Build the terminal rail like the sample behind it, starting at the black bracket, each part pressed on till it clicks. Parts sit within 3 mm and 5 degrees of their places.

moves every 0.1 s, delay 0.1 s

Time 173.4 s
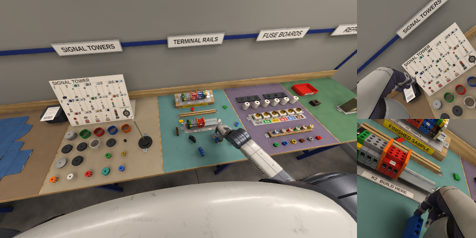C554 R561666335493600500502500600030t515515624i516575625m506544571r490540563l479540557e609616240 L364544295500600500514500401096t515512623i521394624m504394625r487393622l472396602e361553213 E491554

R500496500m500500497l500500498
R500489500m500500497r500500497l500500498
R498478504500499500500m500500497l500500498
R495468511499497500500m500500497r499500497l500501498
R490464524499495500500
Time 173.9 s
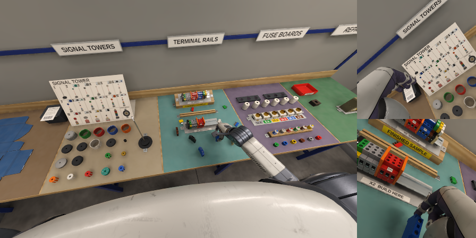C554 R560655339493600500500500600030t515515625i516575625m507544566r490540558l479541553e610614244 L364544295500600500514500401096t515512623i521394624m504394625r487393622l472396602e361553214 E491554

R483469538500493500500m500500497r500501498l500501498
R478477549500492500500
R474487554500491500500
R476503544500492500500m500501499r499501499l500501499
R483521523501495500500
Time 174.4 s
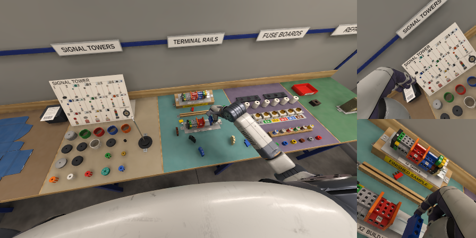C554 R549649362493600498485501599030t515515625i516575625m507545563r490542557l478542551e603616270 L364544295500600500514500401096t515512623i521394624m504394625r487393622l472396602e361553213 E491554

R489528507
R494524499
R497516498
R499508499500500500500
hold
